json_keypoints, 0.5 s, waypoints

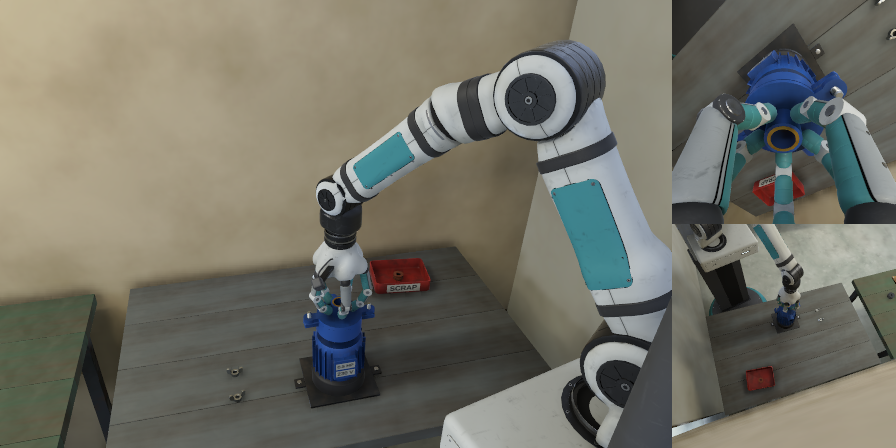R 533 194 208, 0 0 -100, 98 -22 0, 34, tips 0 -25 146, 23 -7 147, 14 20 146, -15 21 148, -25 -8 147. Base. Camera -203 558 890, 77 -37 -52, -43 -90 1
{"arm": {"points": [532.7, 193.3, 328.3, 506.2, 199.6, 208.3, 559.2, 187.6, 208.3], "thumb": [0.0, -25.2, 146.5], "index": [22.7, -7.4, 146.8], "middle": [14.3, 20.0, 146.3], "ring": [-15.4, 20.6, 147.6], "little": [-24.5, -7.5, 146.7]}, "base": [0.0, 0.0, 0.000]}

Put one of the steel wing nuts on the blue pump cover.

{"arm": {"points": [535.5, 210.4, 370.5, 504.0, 217.6, 250.5, 567.3, 203.9, 250.5], "thumb": [0.0, -30.2, 146.1], "index": [28.5, -9.6, 146.4], "middle": [17.7, 24.7, 145.9], "ring": [-18.2, 25.2, 145.9], "little": [-28.2, -9.3, 146.4]}}
